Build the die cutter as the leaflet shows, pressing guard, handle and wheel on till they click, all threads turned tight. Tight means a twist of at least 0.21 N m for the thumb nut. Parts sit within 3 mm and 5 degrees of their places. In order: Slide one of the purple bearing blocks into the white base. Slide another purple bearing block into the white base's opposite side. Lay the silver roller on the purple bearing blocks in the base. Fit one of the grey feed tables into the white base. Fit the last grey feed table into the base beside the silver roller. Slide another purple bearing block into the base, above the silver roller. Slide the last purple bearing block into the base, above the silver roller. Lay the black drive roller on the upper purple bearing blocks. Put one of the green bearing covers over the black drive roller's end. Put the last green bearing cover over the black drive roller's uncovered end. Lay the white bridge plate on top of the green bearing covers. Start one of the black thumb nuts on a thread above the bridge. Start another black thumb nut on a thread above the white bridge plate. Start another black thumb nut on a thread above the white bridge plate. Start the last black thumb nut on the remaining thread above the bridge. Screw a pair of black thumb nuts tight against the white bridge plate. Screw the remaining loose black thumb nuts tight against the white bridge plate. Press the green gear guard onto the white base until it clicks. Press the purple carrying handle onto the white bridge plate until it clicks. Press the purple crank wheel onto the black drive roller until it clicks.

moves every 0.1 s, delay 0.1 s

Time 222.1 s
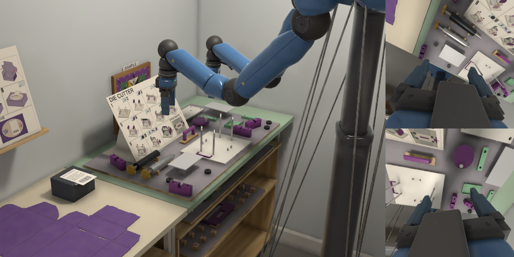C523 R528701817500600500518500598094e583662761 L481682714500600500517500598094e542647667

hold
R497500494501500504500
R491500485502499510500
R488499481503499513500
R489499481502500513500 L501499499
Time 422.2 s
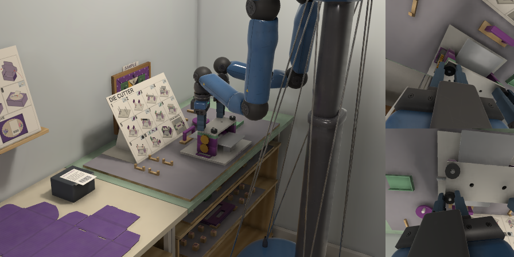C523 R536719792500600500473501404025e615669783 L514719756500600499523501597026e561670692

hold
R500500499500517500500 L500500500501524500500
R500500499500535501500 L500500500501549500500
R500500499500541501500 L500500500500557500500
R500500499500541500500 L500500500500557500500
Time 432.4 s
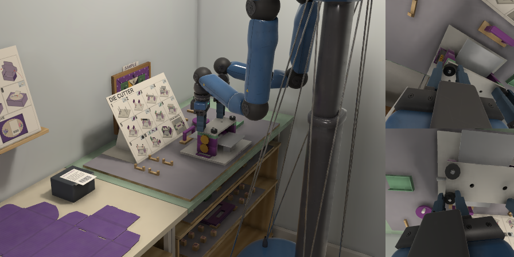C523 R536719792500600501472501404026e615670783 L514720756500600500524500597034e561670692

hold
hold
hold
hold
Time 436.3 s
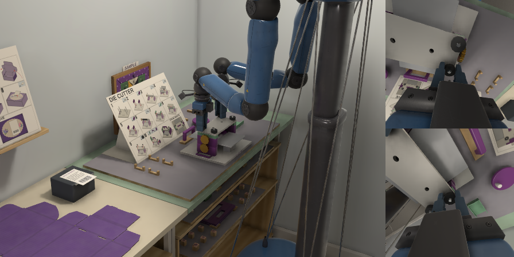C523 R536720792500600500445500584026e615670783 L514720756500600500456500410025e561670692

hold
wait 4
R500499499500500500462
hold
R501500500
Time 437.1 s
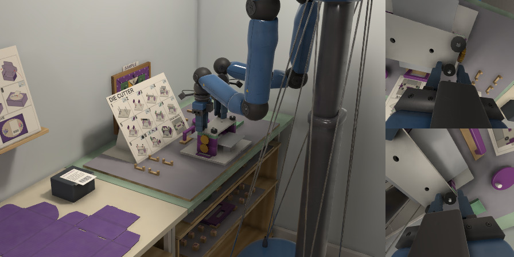C523 R536720792500600500445500584038e615670783 L514720756500600500456500410038e561670692

hold
hold
hold
hold
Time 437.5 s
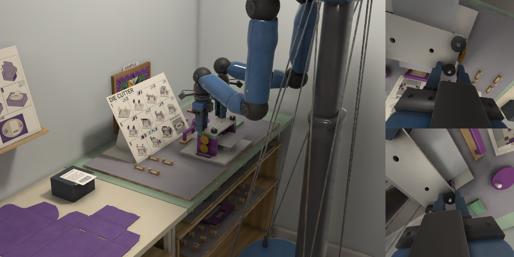C523 R536720792500600500445500584026e615670783 L514720756500600500456500410038e561670692

hold
R501500499500510500500
R501500499500521500500
R501500500500525500500
R501500499500524500500
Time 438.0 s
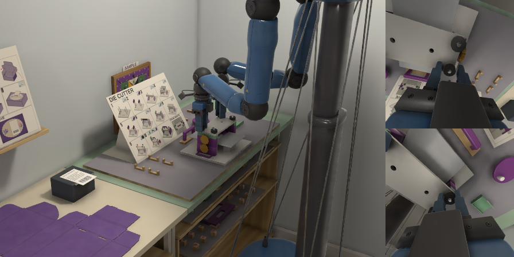C523 R536720792500600501463499593025e615670783 L514720756500600500456500410038e561670692

R501500499500516500500
hold
hold
R501500499499503500513
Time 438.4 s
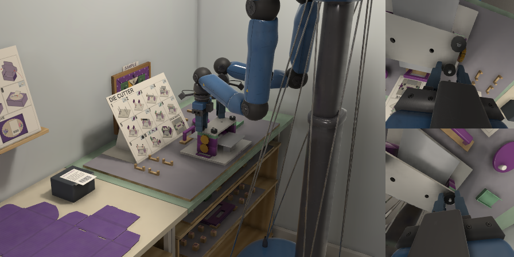C523 R536720792500600501478499597025e615670783 L514720756500600500456500410038e561670692

hold
hold
hold
hold
R500500500500501500500
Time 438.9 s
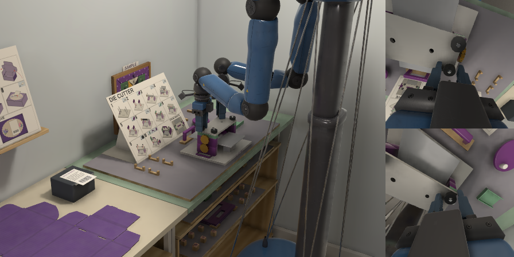C523 R536720792500600500479500598038e615670783 L514720756500600500456500410038e561670692

hold
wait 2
R500499500
hold
R499499500
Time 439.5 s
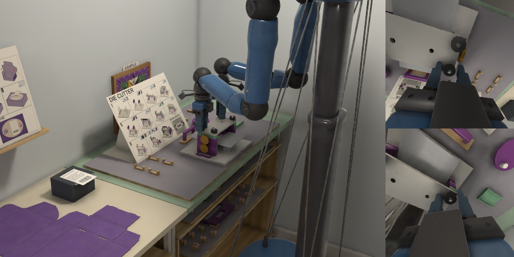C523 R536720792500600500480500598038e615670783 L514720756500600500456500410038e561670692

hold
hold
hold
R501485500 L500487500500502500500
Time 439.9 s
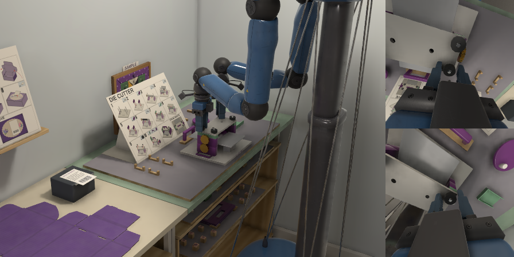C523 R536719792500600500480500598038e615670783 L514720756500600500456500410038e561670692

R501473502500497500500 L498476500501500500500
R505478510498485499500 L492479499503489500500
R510491520496471497540 L484489497504477499500
R516504533497466498540 L472498492502472498500
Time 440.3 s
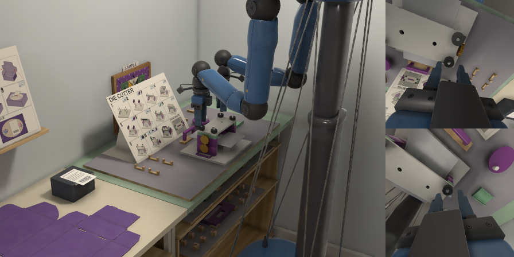C523 R538711795501600498465502593038e614669783 L512712756500600503466503406038e560669692

R520513544498466500540 L462504489499473499500
R521519548500470501540 L462507488497482500500
R520523548501475501529 L468508489496492501500
R520526546502480502500 L475507492
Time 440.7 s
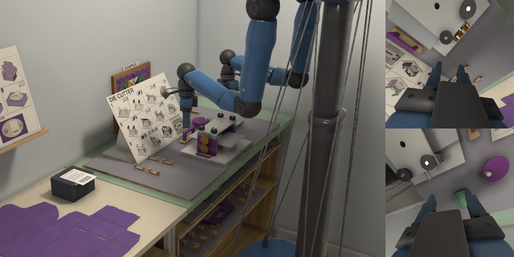C523 R546717814503600496425505566076e616670783 L497714751501600502499502400038e555669696

R519527545503486502500 L481505494499501501500
R517525539503491501500 L491503496
R514521533502495501500 L498501498
R510516526502498501500
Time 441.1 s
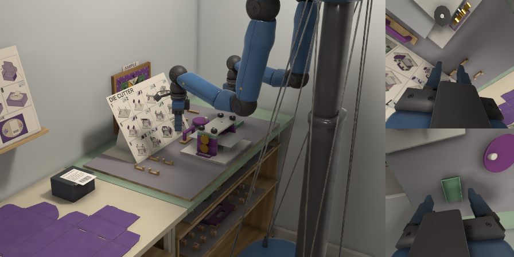C523 R554729832501600498414502551084e616670783 L490716749500600500499500400038e551669699

R507512520
R504507511
hold
hold
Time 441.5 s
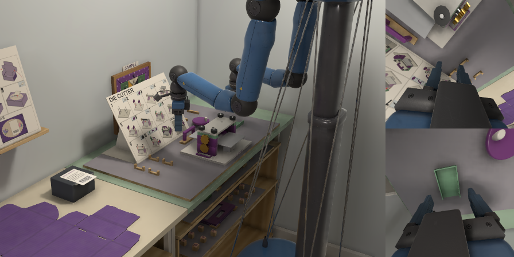C523 R557733840500600500413500550084e615669785 L490716749500600500498500400038e552669699

L500499500
hold
hold
L500500501
R500501500 L499500501
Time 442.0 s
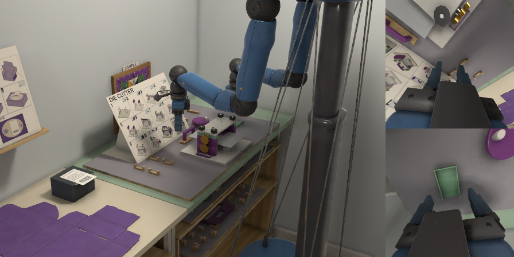C523 R557733839500600500413500550084e615669785 L490716749500600500498500400038e551669699

hold
hold
hold
R501510500
R502520500
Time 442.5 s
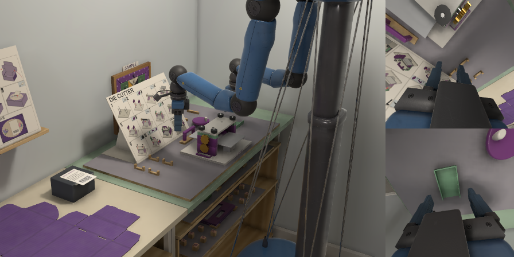C523 R557733839500600500413500550084e615669785 L490716749500600500498500400038e551668699

R501525500
R500526500500499501460
R500522500500499501460
R500516500500500500460
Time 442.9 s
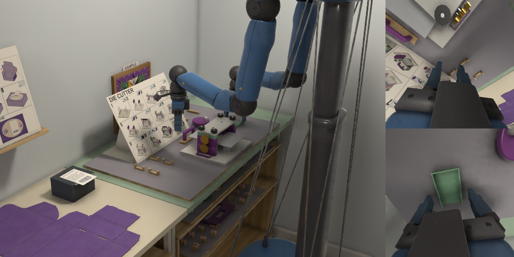C523 R557744839500600500413500549084e614669786 L490716749500600500498500400038e551668699

R500508500
R500502499
R501500499500500500460
R501500500500500500460
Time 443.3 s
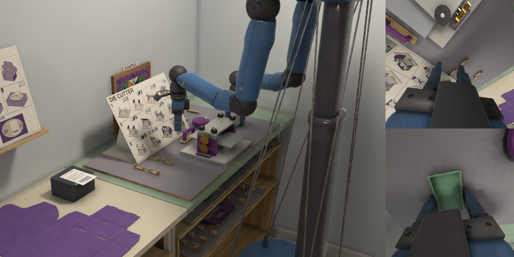C523 R557748839500600500413500549060e613669786 L490716749500600500498500400038e551668699

R500500500500500500490
R500500500500500500490
R500500500500500500490
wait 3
R500489499499500502500 L507494513501499500500
R498478498496500505500 L515489527502497499538
